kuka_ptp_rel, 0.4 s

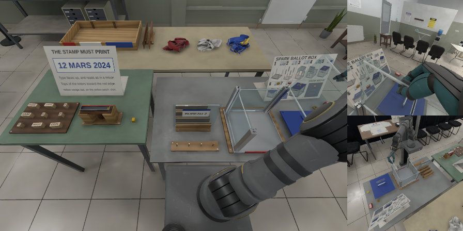R joints 66 28 16 72 -11 31 47, 446 -482 433, 53 -1 -85, 8 -99 6, 0, tips 14 34 104, 17 45 105, 4 44 105. Torso joints 578. Base. Head 0 56. Camera 11 157 819, 56 0 -83, 0 -100 0

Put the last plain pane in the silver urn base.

PTP_REL {A1 -4.53, A2 -1.23, A3 -4.32, A4 7.32, A5 -4.97, A6 -7.54, A7 4.68}
